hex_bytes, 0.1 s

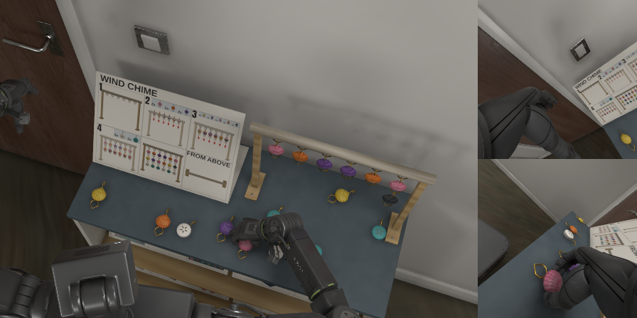R 22 1681 576, 0 100 0, -95 0 30, 35, tips 13 16 104, 20 64 105, 5 64 105, -8 34 52, -18 33 47. L -467 1218 726, 0 100 0, -15 0 -99, 81, tips 13 10 103, 18 -89 104, 3 -90 105, -11 -90 102, -24 -88 86. Base. Camera 2455, 0 90 44, 100 0 0

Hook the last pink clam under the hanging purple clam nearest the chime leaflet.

7E57F77AD8077B4800C17800800800800800800800800800800800800800800800800800800800800800000800800800800800800800800800800800800800800800800800800
